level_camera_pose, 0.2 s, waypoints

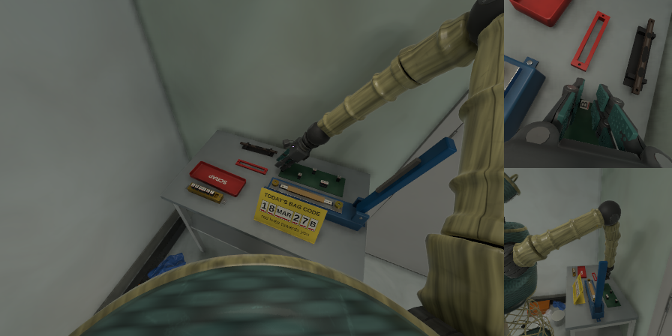R 138 677 610, -48 87 14, 28 0 96, 24. Base. Head -2 49. Camera 730, 0 76 65, 100 0 0
R534669403452587514528500596024 B500500500 E500500

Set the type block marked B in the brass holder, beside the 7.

R534671403452587514528500596024 E501500
